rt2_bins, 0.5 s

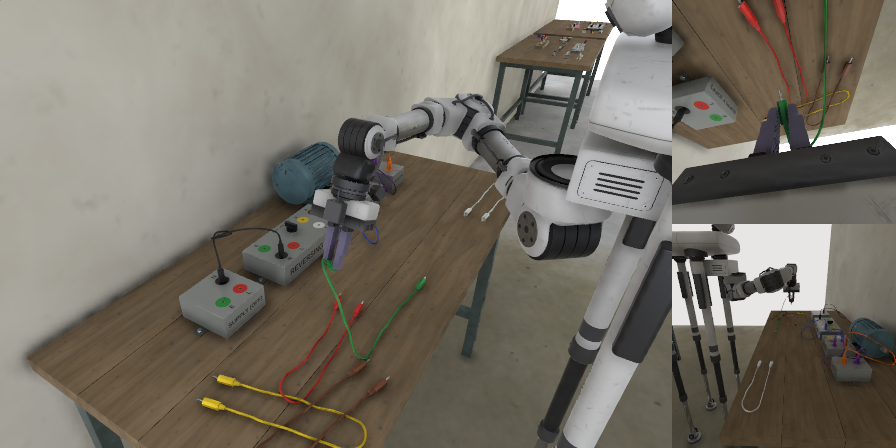R 575 182 169, 2 39 -92, -100 2 -1, 12. Base. Camera 229 742 646, 44 -73 -52, -85 -52 0

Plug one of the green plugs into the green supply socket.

0 202 172 153 183 126 106 255 128 128 128
